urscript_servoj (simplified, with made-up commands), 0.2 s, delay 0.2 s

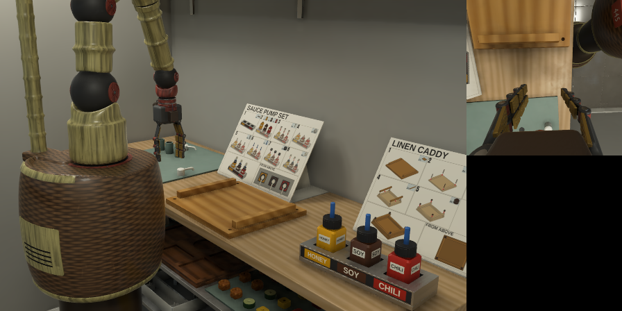R joints -16 5 44 104 -2 27 125, 451 119 131, -1 -2 -100, -96 29 0, 77. Torso joints 345. Base. Camera -937 -1148 664, 78 56 -28, 58 -82 0
servoj([-0.2820, 0.0927, 0.7689, 1.8236, -0.0268, 0.4661, 2.1757])
rq_move(107)
set_torso([0.345])
set_base([0.000, 0.000, 0.0000])

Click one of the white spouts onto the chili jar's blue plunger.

servoj([-0.4567, 0.2227, 0.7323, 1.6731, 0.0041, 0.5113, 2.3316])
